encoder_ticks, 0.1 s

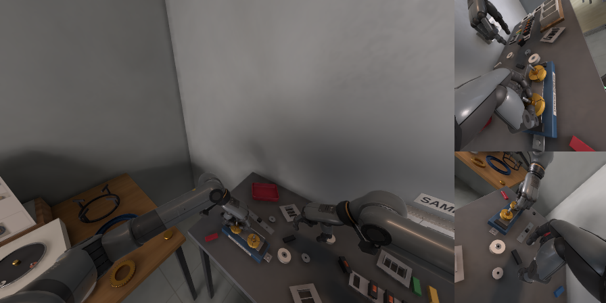R joints 18 85 -28 134 85 -48 -10, 461 -200 125, 1 0 -100, 52 85 0, 33, tips 17 12 123, 27 80 125, 6 44 75, -13 40 66. L joints 31 39 -40 111 73 -73 -37, 487 38 47, 0 -1 -100, 1 100 -1, 6, tips 18 -31 107, 25 -63 109, 6 -44 75, -13 -40 66. Torso joints 693. Base. Camera 138 16 619, 83 15 -54, 18 -98 0
2249,3020,1726,3575,3011,1507,1938,33,17,12,123,27,80,125,6,44,75,-13,40,66,2401,2495,1593,3306,2884,1221,1631,6,18,-31,107,25,-63,109,6,-44,75,-13,-40,66,693,0,0,2048

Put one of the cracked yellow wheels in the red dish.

2250,3020,1726,3574,3011,1507,1938,33,17,12,123,26,80,125,6,44,75,-13,40,67,2401,2494,1592,3305,2883,1221,1631,5,18,-31,106,25,-58,107,6,-44,73,-13,-40,64,693,0,0,2048
